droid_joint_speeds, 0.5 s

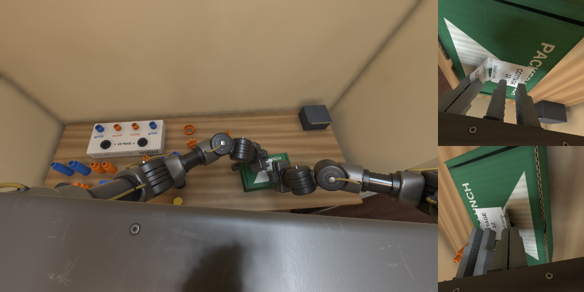R joints 38 45 -91 114 -23 -56 11, 388 -191 100, 40 20 -89, -88 -20 -44, 0. L joints 29 -4 -59 69 -38 -39 24, 438 -175 99, 16 -59 -79, 97 23 3, 15. Torso joints 917. Base. Head 4 62. Camera 114 3 834, 47 3 -88, 7 -100 0

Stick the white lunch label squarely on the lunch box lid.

[0.00, 0.00, 0.00, -0.01, 0.00, 0.02, 0.00, 1.00, 0.01, -0.04, -0.03, -0.14, 0.08, 0.08, -0.08, 0.86, 0.000, 0.000, 0.000, 0.000, 0.00, 0.00]
